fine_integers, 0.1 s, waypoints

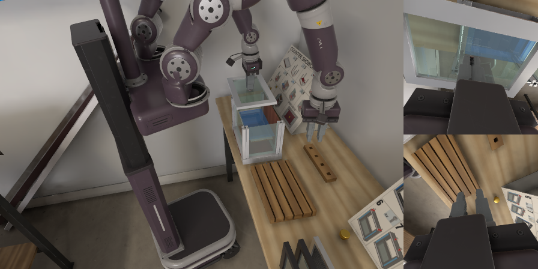R 392 -381 261, 0 0 -100, 82 -57 0, 20. L 409 15 255, 0 1 -100, -32 -95 -1, 5. Base. Camera -127 -812 813, 25 73 -64, 90 -41 -12
39209,-38139,26082,27782,14634,-47,2018,40879,1464,25498,-30893,5128,6,496,0,0,0

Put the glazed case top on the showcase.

39137,-38056,26136,27703,14714,-52,2018,40172,-1072,25656,-31005,5028,22,0,-4,-7,-6
